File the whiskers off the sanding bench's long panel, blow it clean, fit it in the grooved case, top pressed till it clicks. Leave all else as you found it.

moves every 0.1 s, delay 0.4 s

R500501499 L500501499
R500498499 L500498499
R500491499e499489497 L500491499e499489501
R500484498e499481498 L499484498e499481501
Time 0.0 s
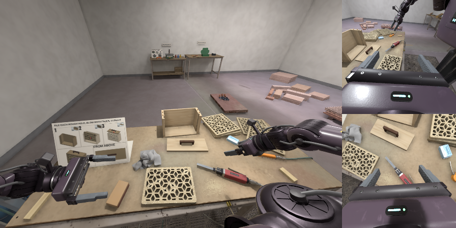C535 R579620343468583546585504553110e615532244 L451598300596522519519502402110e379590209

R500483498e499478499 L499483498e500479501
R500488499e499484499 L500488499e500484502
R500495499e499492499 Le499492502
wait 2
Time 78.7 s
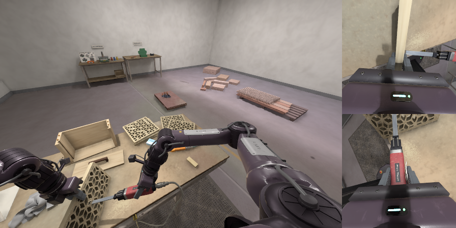C535 R461648305454584472493528596043e565584327 L405647299521598503597479513018e379550229

R488507509518496501500e482494502
R498504508511498500500e491494502
R502501504504500499500e494493502
R502499503501501498500
R501499502501501498500
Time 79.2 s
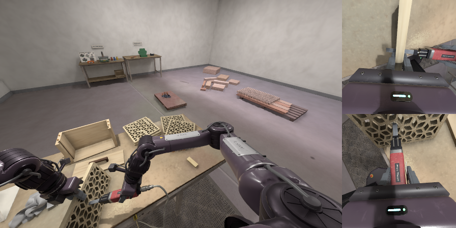C535 R445653305455589490488506599043e548585328 L405647299521598503597478513018e380550229

R501499501503501499500
R502499501504501500500
R502498502504501499500
R501498502504501499500
R501499501
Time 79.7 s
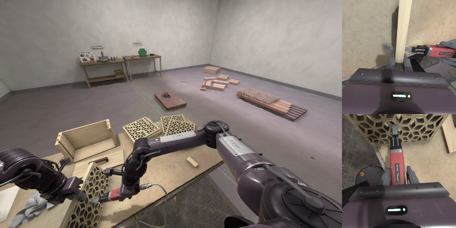C535 R444654306457590494485499599043e545584329 L405647299521598503597479513018e380550229

R502498499
R502492489497502500500
R501486479495502500500
R502490482496501501500
R501496492498500502500
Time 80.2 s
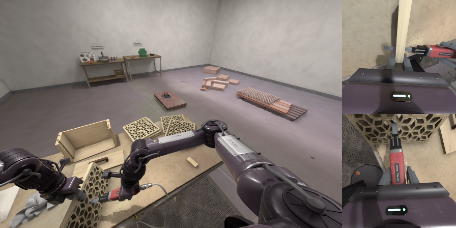C535 R444654306458591499484494599043e544583329 L405647299521598503597479513018e380550229

R501498497500498503500
R501498498502497503500
R502499499503497503500
R501499498503497503500
R501499498
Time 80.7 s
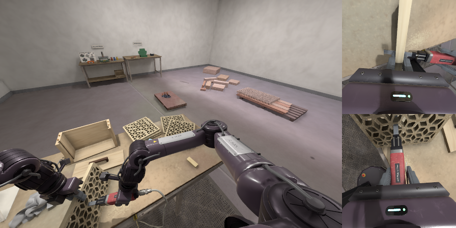C535 R444650300456590496488499599043e544583329 L405647298521598503597479513018e380550229

R501499498498498501500
R502500497487500499500
R502500496477503497500
R503500496473504496500
R502499496472504496500
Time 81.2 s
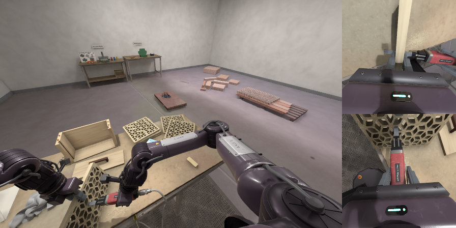C535 R444650301453588500487493599043e546584329 L405647298521598503597479513018e380550229

R502498496472504496500
R501498496472505496500
R501498496472505497500
R501497496472504497500
R501497496472504497500
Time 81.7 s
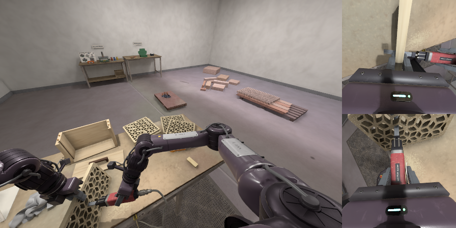C535 R444650299456583465497537593043e548588327 L405647298521598503597479513018e380550229

R501497497473504497500
R501497498483501499500
R501497498494499500500
R501497498499498500500
R501498498499497501500
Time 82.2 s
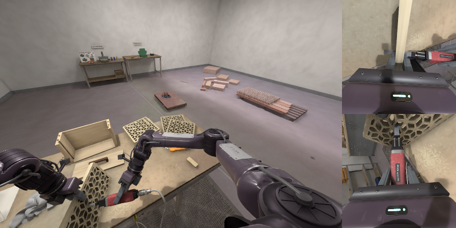C535 R444650298456558432511579560043e545594324 L405647298521598503597479513018e380550228

R501498498497498501500
R501498498496499500500
R501498498495498501500
R501498498496498501500
R501498497497498501500
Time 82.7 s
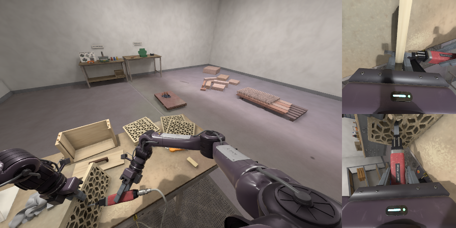C535 R444650298458553426513584552043e542594324 L405647298521598503597479513018e380550229

R501499500499498501500
R501505511502498502500
R501510521505499503500
R501508517504501502500
R501503506502502501500
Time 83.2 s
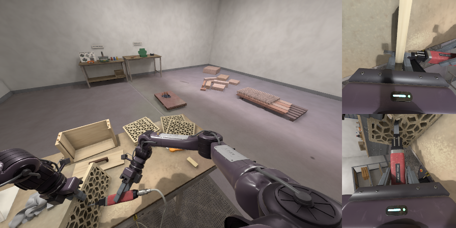C535 R444650298459549423514587548043e540594324 L405647298521598503597479513018e380550228

R501501502499504500500
R502500501497505499500
R502500502497504499500
R501501502497504499500
hold
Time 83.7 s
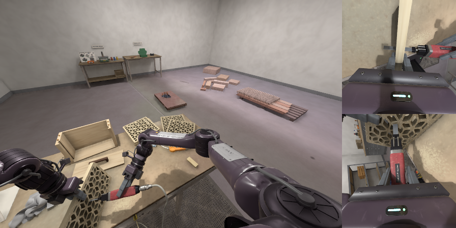C535 R444653304457551425510585552042e539593324 L405647299521598503597479513018e380550229

R503499501502503499500
R516494497511500500500
R531490495518497501500
R545487499518496502500
R549488504515496502500
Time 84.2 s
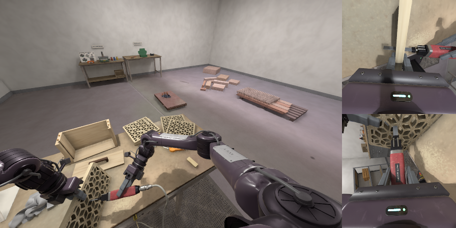C535 R444653304454547425511587547042e541594324 L405647299521598503597479513018e380550229

R533493504508497501500
R511497501
hold
hold
R505503505504500502500 L496490499
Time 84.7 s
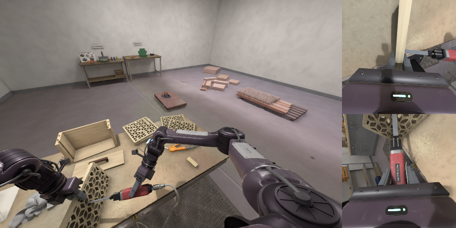C535 R463648304456566440507570571042e565589325 L405647298521598503597479513018e379550229

R511507512510500504500 L492479498
R517510519515500505500 L489466500501503501500
R521512524519500506500 L486458501500506503500
R523513527521501507500 L484456505500510505500
R522513527522501507500 L486459507500514506500
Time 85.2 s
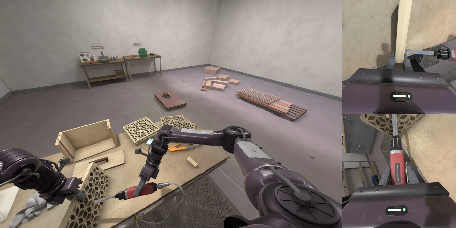C536 R465649306455568443505566575042e569588324 L404644298521598503597479513018e380548227

R518515527522500507500 L489468507500513506500
R511517526521500507500 L492478505501509504500
R495523520519500506500 L495489501501505502500
R478528513516500505500
R466528506512500504500
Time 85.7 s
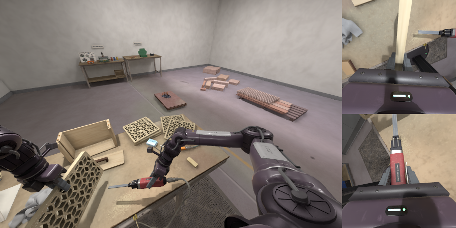C535 R476656320445579472499533594042e585584318 L395623301513599499599487495018e383537229

R462526502508501503500 L500501499
R468525499505501502500
R478523498503500501500
R489517498
R495513499501500501540
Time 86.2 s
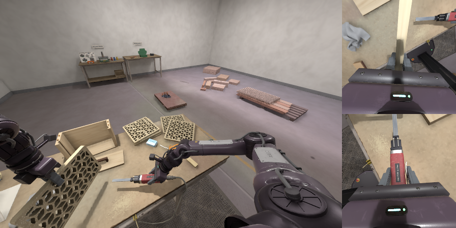C535 R467670329438578496497503600042e578593318 L394618302510599499599489489018e384535229

R499507499500500501540
R500501498500500500540
R501500499500500500540
R501500499500500500540
R501501499500500500537
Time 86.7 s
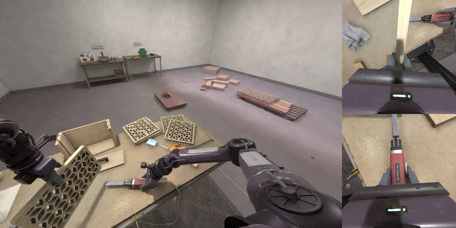C535 R459681329436577500498498600042e572599318 L394619302511599499599489489018e384535229

hold
hold
hold
hold
R500490500500500503500
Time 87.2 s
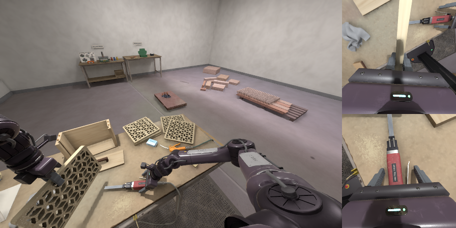C535 R458681329436577500497498600096e571599318 L394619302511599499599489489018e384535229

R499478499501501506500
R494468497501501511500
R487462495502501515496
R475467489502501518500e506499498
R464475483502502520492
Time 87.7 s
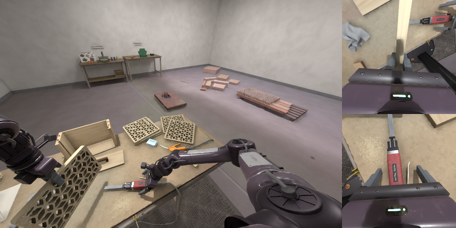C535 R458677329434575500498498600098e574598317 L394619302511599499599489489018e384535229

R459482480502502521500
R458485479502502521497
R458486479503502521500
R458486479503502521496
R459486479502502521500
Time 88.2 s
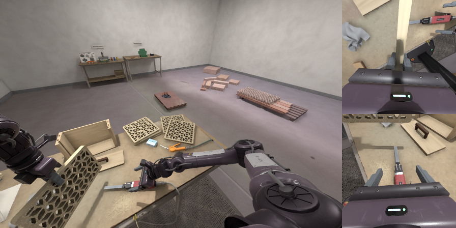C535 R445660323414551504502495600090e575602315 L394618302511599499599489489018e384535229

R460486479502502520497
R463486480503502519500
R466487481502501518500
R474491485501501514500
R483494490501501510500
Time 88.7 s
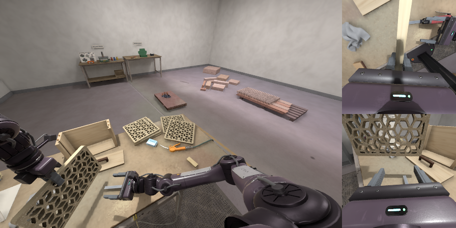C535 R421652312401514509508492599079e559618306 L394618302511599499599489489018e384535229

R492497495501501505500
R499499498500501501503
R501500500500500500500
hold
R501501500
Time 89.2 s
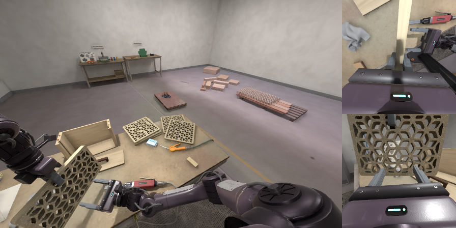C535 R407646305401487511512491599080e545625297 L394619302511599499599489489018e384535229

R501501500500500500497
hold
hold
R512501507500500497500
R525501516500499494500
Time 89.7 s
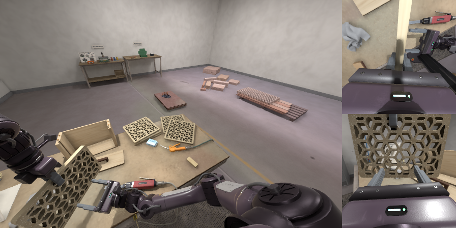C535 R406646304401487511512491599083e544625297 L394619302511599499599489489018e384535229

R537501524500498490500
R546501530499498487500
R550500533499497486500
R551501534500497486500
R551501534500497486500
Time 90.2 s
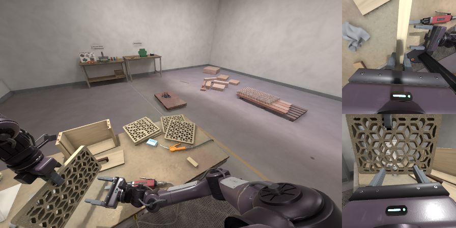C535 R416646311401497510510490599078e555620304 L394619302511599499599489489018e384535229

R550501533499497486500
R550503534499497486500
R551504535499497486500
R550505537499497486500
R549507537500498486500
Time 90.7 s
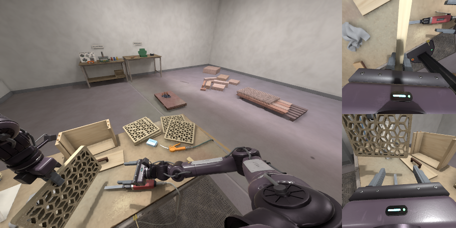C535 R444646330403524505503490599078e580600313 L394619302511599499599489489018e384535229

R549509538500498485500
R548510539499497486500
R547511540499497486500
R546513539499498486500
R545513540500498486500
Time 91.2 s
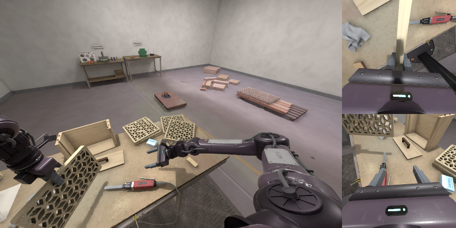C535 R472649350413550501496491600078e592584314 L394618302511599499599489489018e383535229

R545514540500497486500
R544514540499497486500
R544514541499498486500
R543514539500498486500
R540513535500498487500e457486520
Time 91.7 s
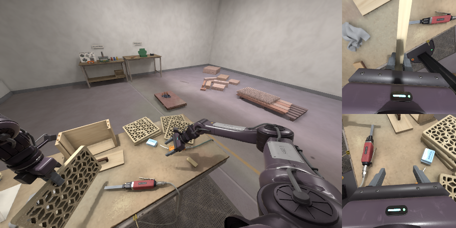C535 R498656373429570496489495599078e589578318 L394618302510599499599490489018e383535229

R531509528500498490500e457487518
R521504521501499493500e465492513
R511503510501499496500e478495506
R503501502e490496503
R500501499501500499500
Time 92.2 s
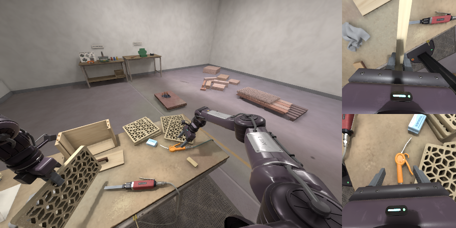C536 R521663393447585492485500599078e569574328 L394618302510599499599490489018e383535229

hold
hold
hold
hold
R499500497
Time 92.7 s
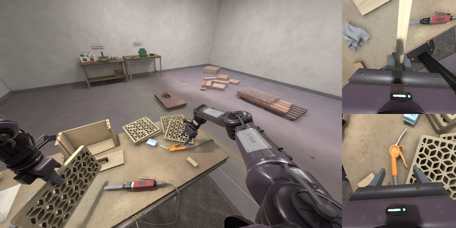C536 R524663396451587492484500599078e565573329 L394618302511599499599489489018e383535229

hold
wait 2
R497508493500500500485
R495517488500500500466
R494524486
R493528487500500500464
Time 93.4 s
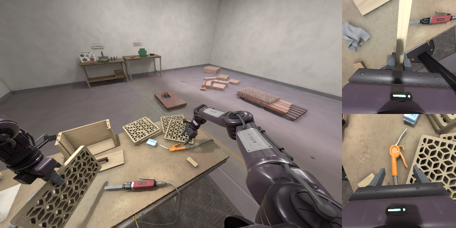C536 R523663396451587492484500599078e566573329 L394618302511599499599489489018e383535229

R494527491
R495522495
R497516497
R498511498
R499506499
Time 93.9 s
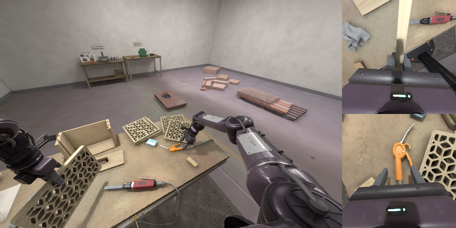C536 R520676390451587492484500599049e566580327 L394618302510599499599489489018e383535229

hold
hold
R500500499500500500474
hold
hold
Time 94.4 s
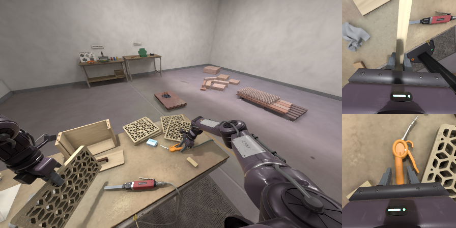C536 R519681390451587492484500599042e563583327 L394618302511599499599489489018e383535229

hold
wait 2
R500500498
R499500493500497500493
R499500488500494500500
R498500483500491500504
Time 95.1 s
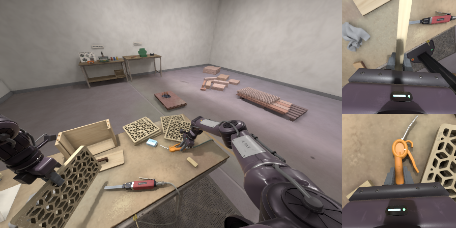C536 R519681390451587492484500599023e563583327 L394618302511599499599489489018e383535229

R497500480500490500500
R496500478500489500500
R497500477500488500500
R497500477500488500500
R496500480500490501500
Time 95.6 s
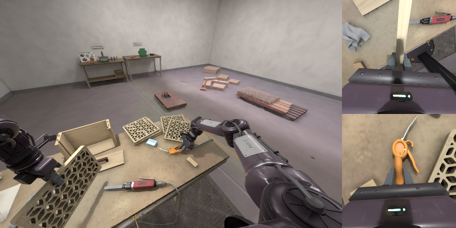C536 R518681383452587486472500596023e566581327 L394618302511599499599489489018e383535229

R498500485500493501500
R499500490500495500519
R499500494500497500500
hold
hold
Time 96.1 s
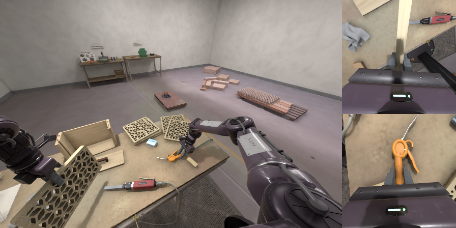C536 R517681373456587477454500589023e569578327 L394618302511599499599489489018e383535229

R500499499
R500493499
R500486501500500500519
R500480505
R500478509500500500536
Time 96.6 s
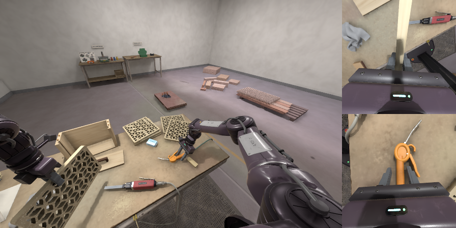C536 R517681371456587476451500587042e569578327 L394618302511599499599489489018e383535229

R499483511
R498491511
R499496506
hold
hold
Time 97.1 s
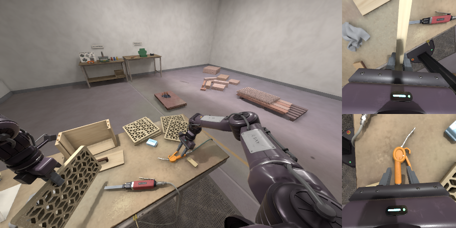C535 R516671376456587476451500587053e569573328 L394618302510599499599489489018e383535229

hold
hold
R500501499
hold
hold
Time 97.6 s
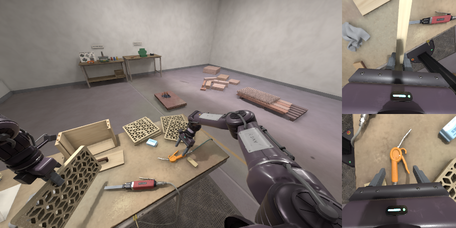C536 R516670377456587476451500587078e567572329 L394618302511599499599489489018e383535229

hold
R501508501500502500500
R502517503500505500500
R501521502500504500500
R500522500500503500500
R499518499
R499512499
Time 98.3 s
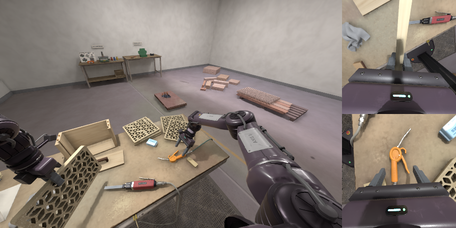C535 R517673378456587477453500589078e566575329 L394618302511599499599489489018e383535229

R499505499501500500500
R500502498
hold
R500500499500500500460
R500500499500500500460
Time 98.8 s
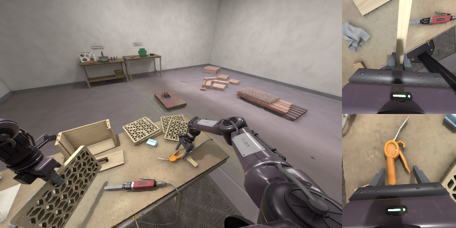C536 R517682378455587478457500590078e563580328 L394618302511599499599489489018e384535229

R500500499500500500460
R500500499500500500460
R500500499500500500490
R499500499500500500490
R498501499500500500490
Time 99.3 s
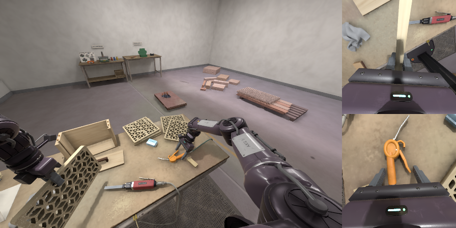C536 R516682378455587478457500590066e563580328 L394618302511599499599489489018e383535229

R498501499501500500490
R499501499501500500490
R499501499500500501490
R499501499500500501490
R499501499500500500490
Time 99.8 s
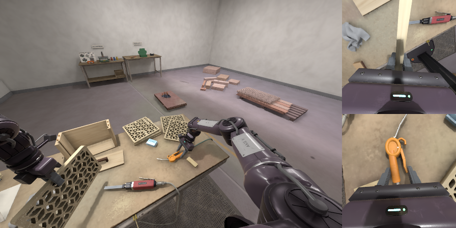C536 R516682378455587478457500590043e563580328 L394618302510599499599489489018e383535229

hold
hold
hold
hold
R499490499 L504498498500500501500
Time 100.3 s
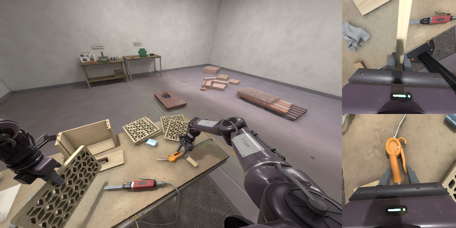C536 R517682378455587478456500590042e562580328 L394618302510599499599489489018e383535229

R499478499 L509495498500500502500
R499465499 L514492497501500503500e507485502
R497457496 L518491496501500503500e510481502
R491454489499501500500 L519491496501500503500e509484503
R484458481498501499500 L517492496500500503500
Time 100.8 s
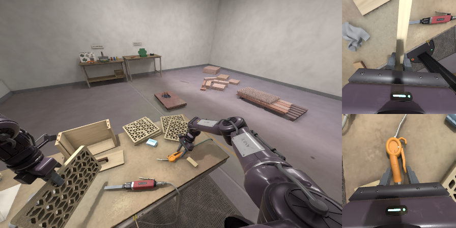C536 R517679378456587478456500590041e565577328 L395618301509600499599491489018e384534229

R477468472497501498500 L512493497500500503500
R472478465496502497500 L508496497
R470483462496502497500 L504498498
R470484461496502497500e501489499 L501500498501500500500
R471485461496502497500e498490500
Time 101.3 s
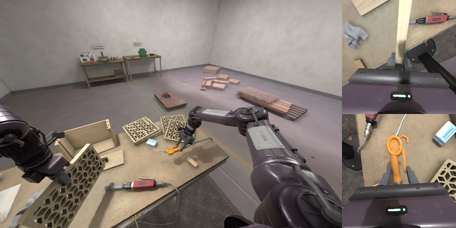C536 R512658373457587477457502590041e576565326 L404613300503600500599497489018e386528229

R471486461496502497500
R470486462495503497500
R470485463496502497500
R472487463496502497500
R475488466496502498500
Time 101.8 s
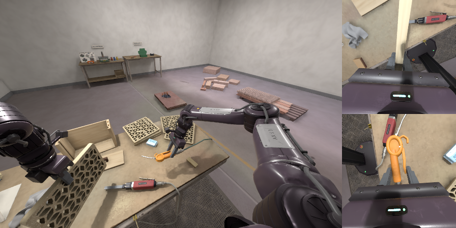C535 R496649352462588472461512591041e577562326 L406612300502600500599498489018e387528229

R481491474497501498500
R487494482498501498500
R492496490
hold
hold
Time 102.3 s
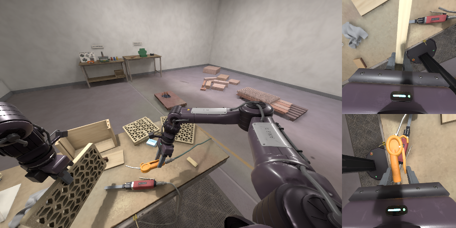C535 R481641333465588466464521591041e572562328 L406612300502600500599498489018e387528229

hold
hold
hold
hold
L499500498
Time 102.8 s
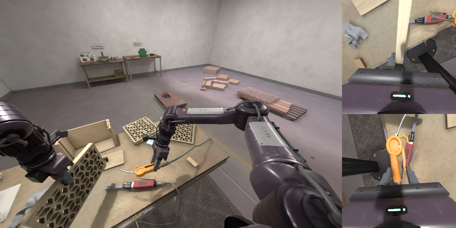C535 R479640330467588465465523591041e570562329 L406612300502600500599498489018e387528229

hold
hold
hold
hold
hold
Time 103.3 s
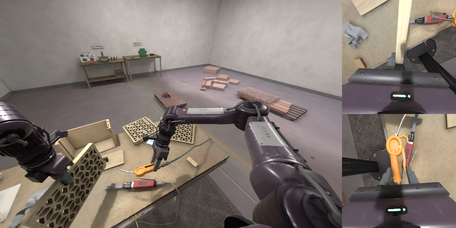C536 R479640330467588465465523591041e570562329 L406612300502600500599498489018e387528229

hold
R502500500
R504500500501501499500
R502500491501499499500 L501499499
R499500481500496499500
